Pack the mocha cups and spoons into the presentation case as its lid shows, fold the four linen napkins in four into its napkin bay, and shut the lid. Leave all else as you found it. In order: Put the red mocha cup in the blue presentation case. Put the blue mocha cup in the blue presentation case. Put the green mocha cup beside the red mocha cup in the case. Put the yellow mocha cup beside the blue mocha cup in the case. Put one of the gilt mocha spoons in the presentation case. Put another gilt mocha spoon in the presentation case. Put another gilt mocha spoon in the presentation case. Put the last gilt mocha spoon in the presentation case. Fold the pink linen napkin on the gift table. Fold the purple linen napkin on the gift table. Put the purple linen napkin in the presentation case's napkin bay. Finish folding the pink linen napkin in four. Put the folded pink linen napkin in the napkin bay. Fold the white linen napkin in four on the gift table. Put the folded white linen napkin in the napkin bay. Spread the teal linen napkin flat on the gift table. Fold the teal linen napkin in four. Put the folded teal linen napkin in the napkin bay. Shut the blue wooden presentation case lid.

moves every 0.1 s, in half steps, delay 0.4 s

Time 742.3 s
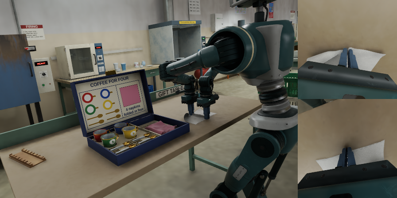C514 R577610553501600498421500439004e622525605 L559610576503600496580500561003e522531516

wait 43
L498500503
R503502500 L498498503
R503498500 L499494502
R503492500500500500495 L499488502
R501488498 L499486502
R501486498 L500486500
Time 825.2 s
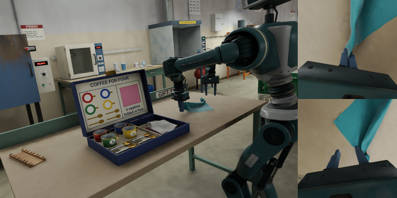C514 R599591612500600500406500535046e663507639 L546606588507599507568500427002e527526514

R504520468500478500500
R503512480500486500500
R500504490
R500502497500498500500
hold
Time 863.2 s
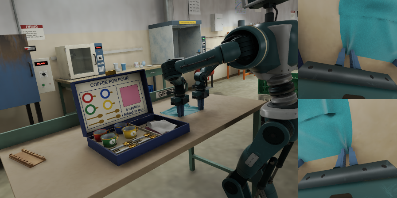C514 R579610598499600499585501553011e636513625 L542610574501600501584499555014e525528506

L489504492496500502490
hold
hold
hold
hold
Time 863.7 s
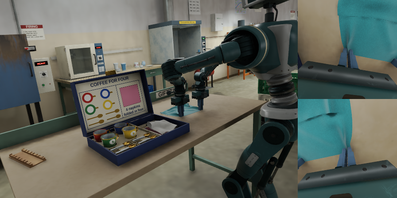C514 R578610598498600499585502553004e636514625 L543610575502600501583498555002e525528506

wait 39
R511502508
R511498508 L489500492
R510494510 L489496492
R508490509 L487490490
R510488507 L486488492
R511488508 L486488492
R510492510 L489490492
R510496510 L489494492
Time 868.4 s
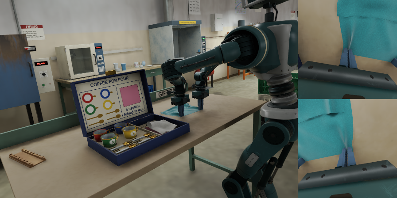C514 R578609598498600499585502553004e636513626 L543610575502600501584498555002e525528506

hold
hold
hold
R507494510 L488494493
R504484511 L487482498
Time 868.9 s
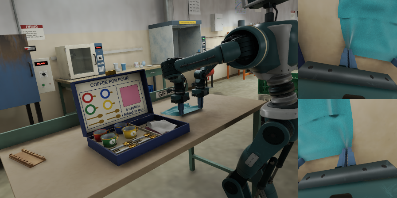C514 R578606598498600499585502553004e636511626 L543607575502600501584498555002e524527505

R499466514502500497500 L486466502
R495452516502498497500 L488452506498498503500
R491444518502496497500 L487444510498496503500
R490442520502496497500 L487442510498496503500
R489440522502496497500 L486440512499496502500
R488438523501496498500 L485438514499496502500
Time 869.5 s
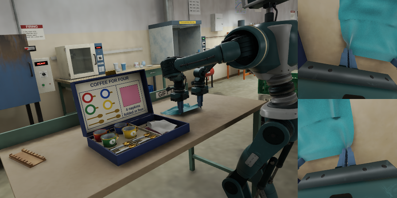C514 R577603598498600499585502553004e637509626 L543603575502600501584498555002e524525505

R486440522501496498500 L483440513499494502500
R486440522501496498500 L485440514
R489440522501496498495 L486440512500496500500
R490438520501496498500 L487438510500496500500
R491438518501494498500 L491438508499494502500
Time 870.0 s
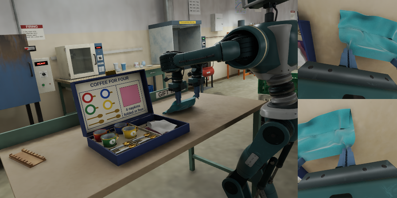C514 R573587603499600500582501557003e639502627 L540588579501600500582499557002e523518507

R491436518501494498500 L494438505499494502500
R494436518501494498500 L495436504497494500500
R495436516501494498500 L495436504497492500500
R497438515501494498500 L496438505499492502500
R497442515500494500500 L495442504500494500500
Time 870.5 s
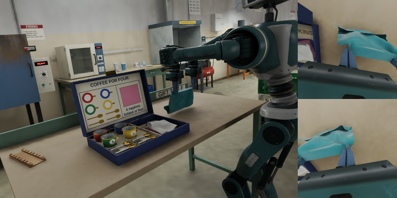C514 R570572607499600500580501560002e640495627 L538572583501600501580499560002e523512508

R497456510500494500500 L496456502500496500500
R498470509 L497472500
L496488499
L496496499499498502500
hold
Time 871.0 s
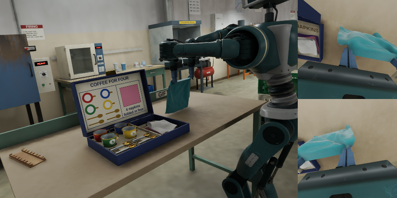C514 R568556611499600500576501564002e641489626 L537556584501600500576499565002e524505510

hold
hold
hold
hold
hold
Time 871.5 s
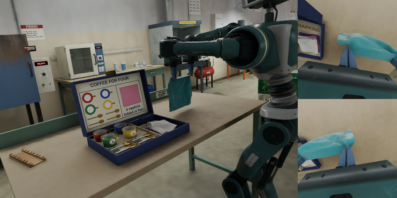C514 R567552612499600500575501566002e641487625 L537552585501600501576499565002e524503510

hold
hold
hold
hold
hold
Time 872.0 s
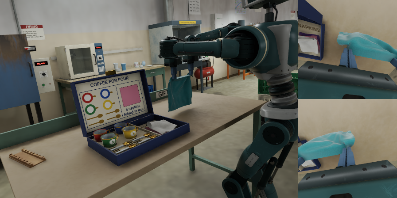C514 R567552612499600500575501566002e641487625 L537552585500600501576499565002e524503510

hold
hold
hold
hold
hold
